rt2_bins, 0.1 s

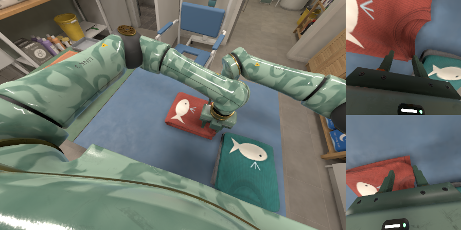R 528 -70 852, -1 -3 -100, -3 -100 3, 49. L 390 -64 854, 1 -2 -100, -3 -100 2, 49. Base. Camera 153 21 1299, 47 16 -87, 32 -95 0

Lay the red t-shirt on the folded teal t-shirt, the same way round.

0 128 132 127 128 128 128 126 128 131 127 130 127 128 126 128 128 128
